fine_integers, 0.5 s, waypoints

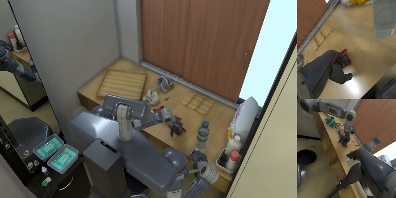R 293 -231 932, 15 15 -98, 71 67 21, 96, tips 15 -12 123, 21 105 125, 4 106 125, -13 107 122, -28 104 102. L 487 11 817, -20 5 -98, -95 24 20, 30, tips 15 -24 124, 21 -69 126, 4 -69 125, -13 -70 122, -27 -72 109. Base. Camera -453 -498 2235, 55 43 -72, 60 -80 -1
29312,-23092,93218,12032,27991,3030,9600,1501,-1215,12299,2100,10475,12455,362,10597,12522,-1281,10667,12151,-2811,10444,10218,48738,1105,81684,18424,-23759,-2422,2960,1505,-2433,12444,2093,-6882,12555,433,-6903,12492,-1258,-7024,12170,-2738,-7211,10927,0,0,0

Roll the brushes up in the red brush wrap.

29311,-23056,93231,12033,27991,3038,9600,1517,-1192,12348,2098,10585,12444,366,10616,12519,-1275,10625,12157,-2803,10465,10229,48556,-594,81664,18425,-23755,-2354,2968,1517,-2478,12425,2107,-6868,12482,431,-6928,12501,-1261,-6980,12173,-2735,-7265,10926,-1,1,10
